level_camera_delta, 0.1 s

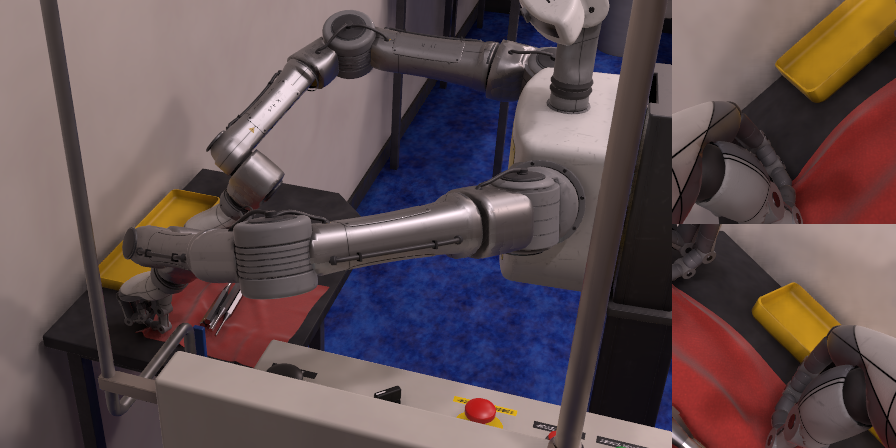R -244 1062 1493, 0 100 0, -99 0 11, 0, tips 19 46 124, 20 57 124, 7 47 80, -11 44 71. L -319 1065 1324, 0 100 0, 90 0 -44, 0, tips 19 -45 121, 20 -57 122, 7 -49 68, -11 -46 60. Base. Camera 1067, 0 54 84, 100 -1 0

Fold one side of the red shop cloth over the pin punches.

R500498500500500500500t503526485i505477483m500500496r500500497 L500501500t502479490i503518489m500500500r500501500
